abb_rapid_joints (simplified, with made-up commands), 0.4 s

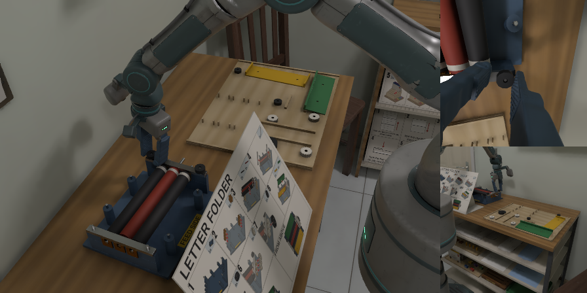R joints -3 52 82 -7 38 118, 713 15 94, 15 -7 -99, 92 -35 17, 34. Torso joints 245. Base. Camera 228 718 816, 29 -70 -65, -93 -36 -3
MoveAbsJ [-2.7,51.8,81.8,-6.8,37.8,118.3], v10, fine, tool0;
g_MoveTo 33.9;
Set_torso [245.1];
Set_base [0.0,0.0,0.0];

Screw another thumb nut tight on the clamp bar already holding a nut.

MoveAbsJ [-2.7,50.9,81.6,-6.7,39.0,118.1], v10, fine, tool0;
g_MoveTo 34.1;
Set_base [-0.1,-0.1,0.0];
